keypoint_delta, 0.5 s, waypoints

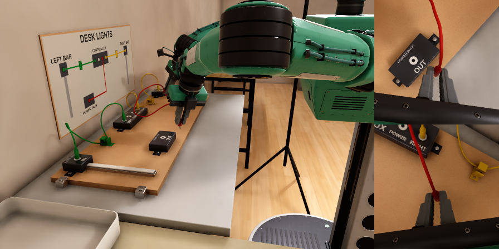R -90 318 1185, -42 91 3, -37 -20 91, 11. L -25 324 846, -23 92 31, 93 12 34, 11. Base. Camera 425, 0 37 93, 100 1 0

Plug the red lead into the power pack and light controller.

R426530432436459494455469478 L471530458462458557485464558 B500500500
